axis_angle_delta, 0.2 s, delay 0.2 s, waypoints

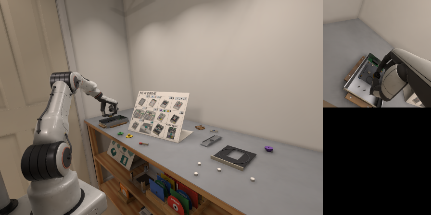R 692 444 65, 1 -1 -100, 97 -23 1, 11, tips 25 43 154, 25 87 156, 9 64 89, -14 61 79, -31 60 72. Base. Camera -138 -609 419, 81 54 -23, 54 -84 -7

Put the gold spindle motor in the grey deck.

position: 0.0 0.0 -1.9; rotation: 0.34 0.29 -0.90 0.4; gripper: 0.0; thumb: 0.0 0.6 -0.3; index: 0.1 -0.5 -0.2; middle: 0.0 0.0 0.0; ring: -0.1 0.0 0.0; little: 0.1 0.0 0.0
base: 0.0 0.0 0.0
